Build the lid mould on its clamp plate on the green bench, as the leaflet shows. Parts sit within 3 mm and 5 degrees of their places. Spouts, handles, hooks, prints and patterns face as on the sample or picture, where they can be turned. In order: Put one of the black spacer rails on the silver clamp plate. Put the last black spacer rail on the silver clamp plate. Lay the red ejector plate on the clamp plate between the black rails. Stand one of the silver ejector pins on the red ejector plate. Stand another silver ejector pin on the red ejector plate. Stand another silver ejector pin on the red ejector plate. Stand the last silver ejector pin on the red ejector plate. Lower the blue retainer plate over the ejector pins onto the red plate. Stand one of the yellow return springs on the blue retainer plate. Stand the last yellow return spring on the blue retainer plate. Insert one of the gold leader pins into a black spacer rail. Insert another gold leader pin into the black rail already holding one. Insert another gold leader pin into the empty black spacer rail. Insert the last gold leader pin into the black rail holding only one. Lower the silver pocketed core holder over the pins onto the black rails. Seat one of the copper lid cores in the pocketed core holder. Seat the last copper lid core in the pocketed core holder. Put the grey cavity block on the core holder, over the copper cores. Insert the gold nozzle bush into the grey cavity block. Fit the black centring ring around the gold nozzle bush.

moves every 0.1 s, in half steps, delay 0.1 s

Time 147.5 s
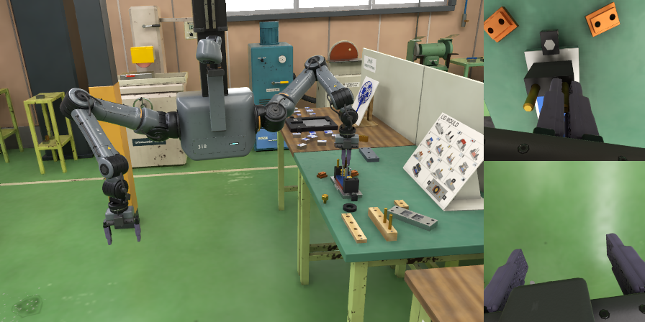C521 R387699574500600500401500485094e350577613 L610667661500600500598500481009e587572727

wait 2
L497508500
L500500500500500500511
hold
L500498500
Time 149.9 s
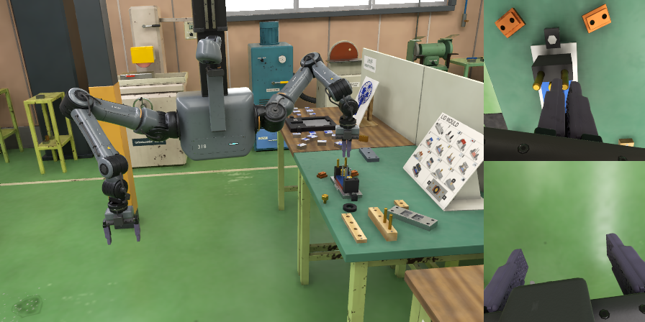C521 R386699574500600500401500485094e350577613 L609656661500600500598500481000e583568728

hold
hold
L500506500
L500512503
L498516501
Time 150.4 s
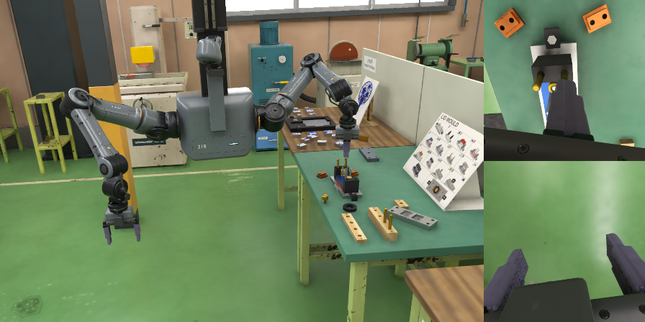C521 R386699574500600500401500485094e350577613 L609658661500600500598500481000e583568728

L497516500
L497522500
L496528501501500502500
L493528501
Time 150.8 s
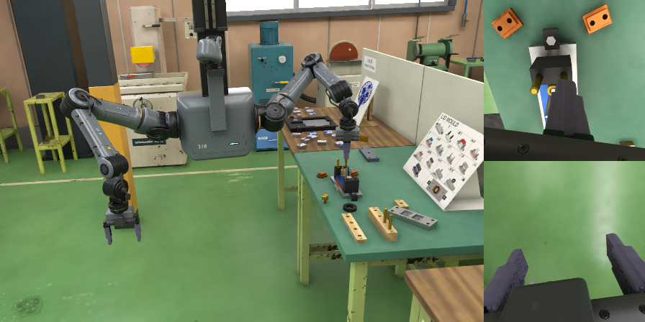C521 R387699574500600500401500485094e350577613 L610659661500600500598500481000e584569728

L493530501
hold
hold
L496512501
L499494498
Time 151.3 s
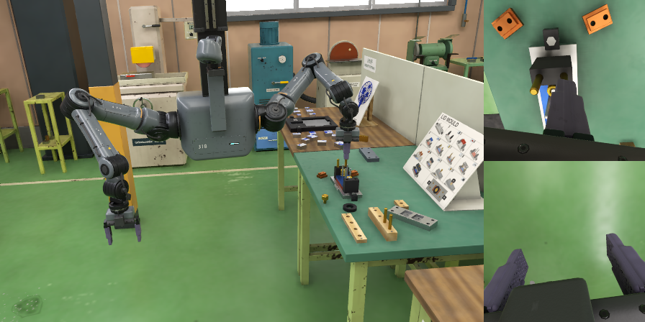C521 R387699574500600500401500485094e350577613 L610659661500600500598500481000e584569728

L500484490500502500500
L504476476
L508480453500504500500
L508486427500506500500
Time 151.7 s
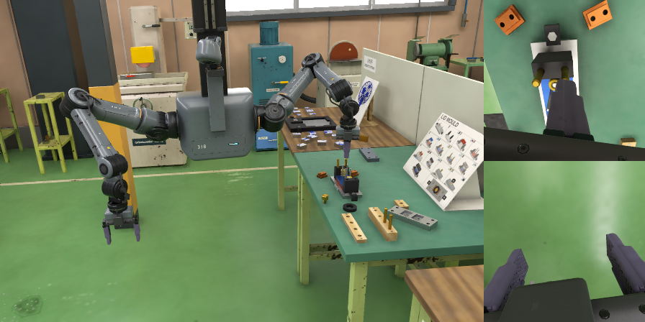C521 R386699574500600500401500485094e350577613 L610655657500600500598500480000e587568724

L507492410500506500500e547488421
L509496399500506500528e542480408
L509500396500508500500e544492404
L511500394500508500500e534490401
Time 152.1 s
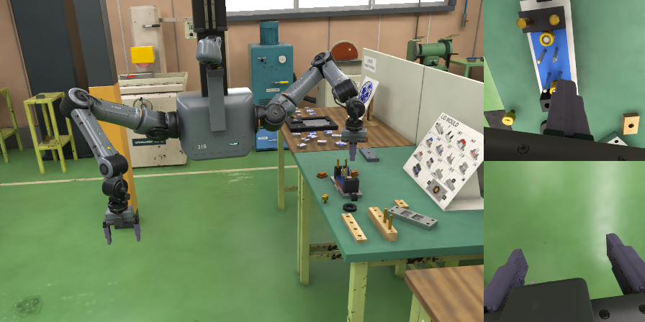C521 R386699574500600500401500485094e350577613 L612654634500600501597500474000e597565704

L511502394499508498500e519482398
L509506396499508498500e514486399
L509506396498508501500e512496399
L511506394498508501500e510506400
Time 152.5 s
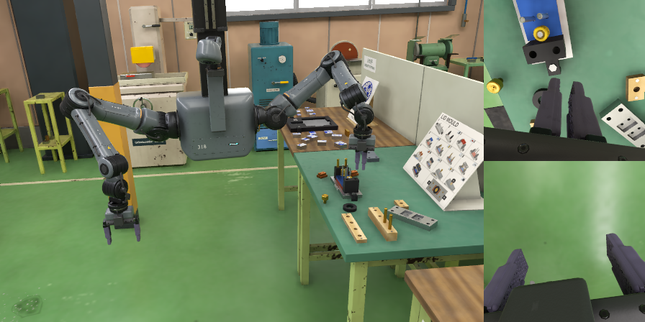C521 R386699574500600500401500485094e350577613 L614654614500600501595500469027e600563681

L512506396499508498500e502506399
L510508397499506498500
L509508396499508498500
L511508394500508500500
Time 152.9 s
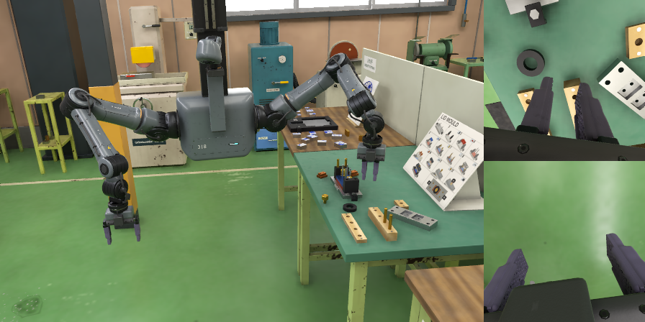C521 R386699574500600500401500485094e350577613 L616656591500600500593500464028e599563658

L511506394500508500500
L510506397499508498500e473528402
L511506407499508498500e476538412
L509506421499506498500
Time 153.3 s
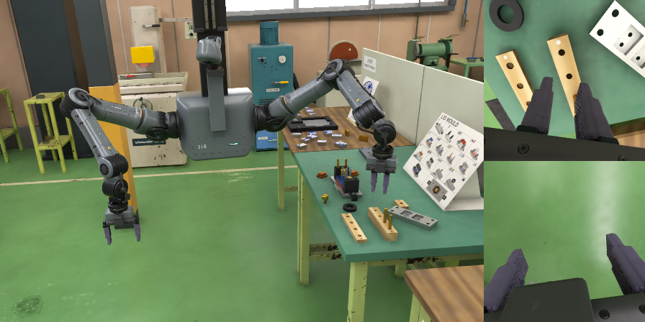C521 R386699574500600500401500485094e350577613 L618658568500600501591500458028e592569636

L505504442
L503502465497502500500
L502502486
L500500497500500500500
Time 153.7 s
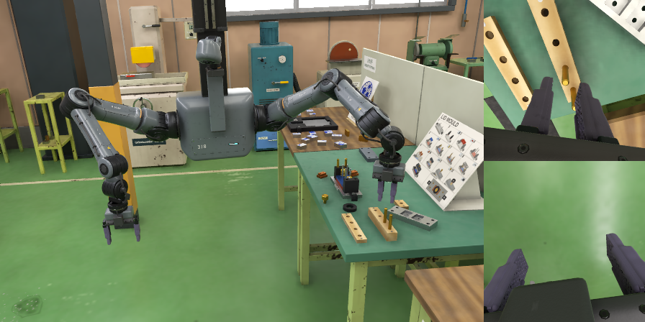C521 R386699574500600500401500485094e350577613 L619658557500600500590500456028e588572627

hold
L500500500
L501504502
L501518502
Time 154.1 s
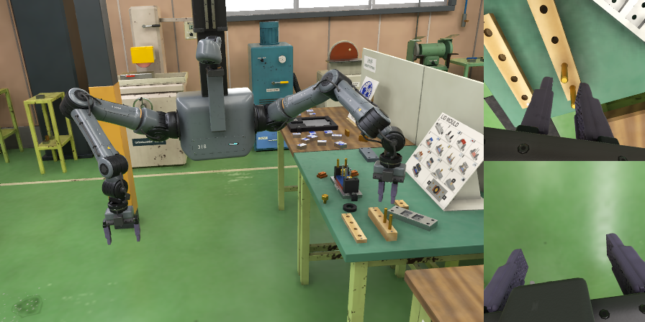C521 R386699574500600500401500485094e350577613 L619658557500600500590500456028e588573627

L500534500
L500546500
L500552500
L500540500
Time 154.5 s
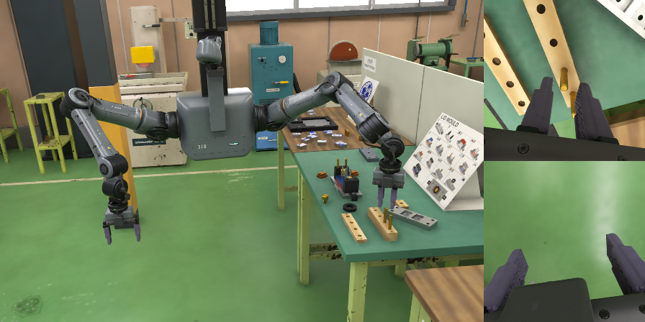C521 R386699574500600500401500485094e350577613 L619666557500600500590500456028e590577626

L500522500
L500510500
hold
hold
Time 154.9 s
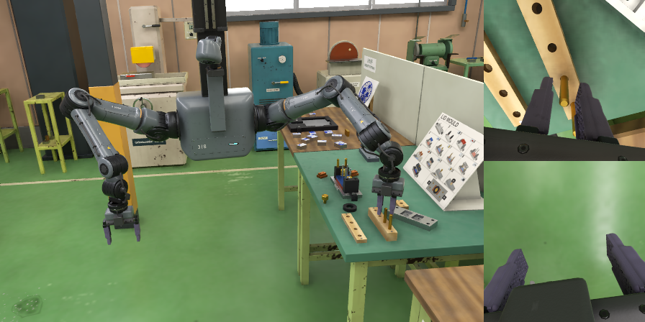C521 R386699574500600500401500485094e350577613 L619671557500600500590500456028e591578626

L500498500500500500472
hold
hold
hold
hold
